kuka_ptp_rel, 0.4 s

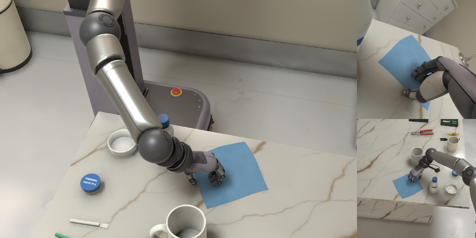R joints 118 83 30 47 -24 -65 -91, 387 -580 12, 1 0 -100, 84 54 0, 29, tips 12 18 105, 17 59 106, 3 60 105, -10 60 102. Torso joints 665. Camera 586 -1226 995, -23 62 -75, 96 28 -7

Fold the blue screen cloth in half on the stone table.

PTP_REL {A1 2.03, A2 -0.12, A3 -0.79, A4 1.12, A5 -3.90, A6 0.66, A7 2.54}
GRIP(12.7)
SET_thumb({thumb_x 0.1, thumb_y 9.7, thumb_z 0.1})
SET_index({index_x 0.8, index_y -10.1, index_z -1.2})
SET_middle({middle_x 0.0, middle_y -9.6, middle_z -0.3})
SET_ring({ring_x 0.0, ring_y -5.0, ring_z 0.0})
